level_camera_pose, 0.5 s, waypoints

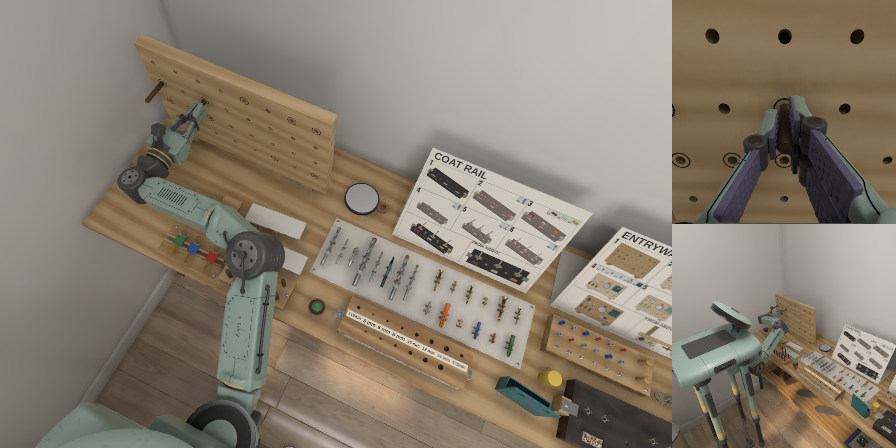R -308 850 678, 42 0 91, 91 0 -42, 9. Base. Camera 1100, 6 92 40, 100 -7 0
R423713420542500591591500458009 B500500500

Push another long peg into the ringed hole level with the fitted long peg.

R423713420542500591591500458025
